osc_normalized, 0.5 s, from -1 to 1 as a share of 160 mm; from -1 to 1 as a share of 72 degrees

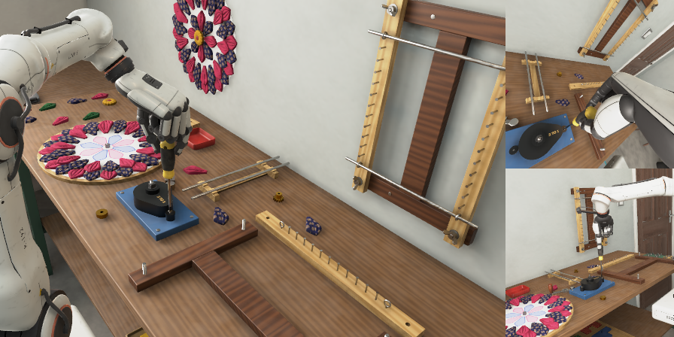R 463 225 1028, 4 -2 -100, 68 -73 4, 12, tips 24 43 176, 22 89 178, 9 64 89, -14 62 79, -31 59 72. Base. Camera -7 -596 1524, 58 64 -50, 76 -64 5

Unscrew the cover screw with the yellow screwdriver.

[0.011, -0.001, -0.004, 0.005, -0.003, 0.618, 1.00, 0.000, 0.000, 0.000, 0.000, 0.000, 0.000, 0.000, 0.000, 0.000, 0.000, 0.000, 0.000, 0.000, 0.000, 0.000, 0.000, 0.000, 0.000]
